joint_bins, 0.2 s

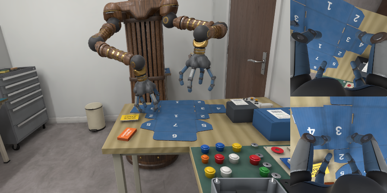R joints 9 73 -98 62 89 -73 14, 737 80 36, -13 15 -98, 78 63 0, 76, tips 0 -48 179, 47 0 179, 0 47 179, -48 0 179. L joints 54 76 -89 86 82 -90 3, 728 353 155, -7 -9 -99, -87 49 2, 144, tips 0 82 179, 82 0 179, 0 -82 179, -82 0 179. Torso joints 383. Base. Camera 1779 181 440, -95 -11 -31, -9 99 -8

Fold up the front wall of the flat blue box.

128 128 128 128 128 128 128 99 128 128 128 128 128 128 128 128 128 128 128 128 127 129 126 120 130 129 92 189 128 128 128 128 128 128 128 128 128 128 128 128 128 128 128 128
